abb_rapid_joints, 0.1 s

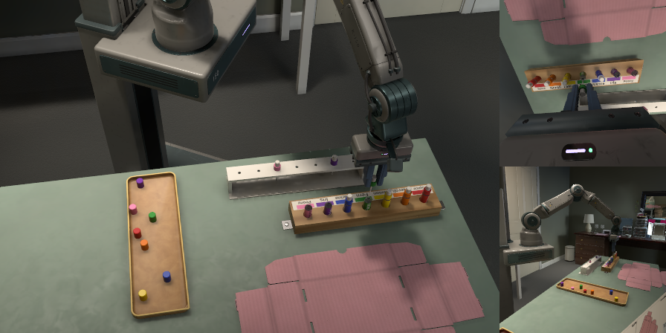R joints 7 53 -29 81 28 53 17, 610 -251 127, 0 0 -100, -87 -50 0, 15. Torso joints 557. Base. Camera 659 -1085 1091, -24 61 -76, 93 37 0
MoveAbsJ [7.1,52.6,-28.6,81.1,28.5,53.3,16.6], vmax, fine, tool0;
g_MoveTo 15.0;
Set_torso [557.0];
Set_base [0.0,0.0,0.0];

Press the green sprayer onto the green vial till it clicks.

MoveAbsJ [7.6,53.0,-28.1,81.4,29.0,52.3,16.0], vmax, fine, tool0;
g_MoveTo 0.0;
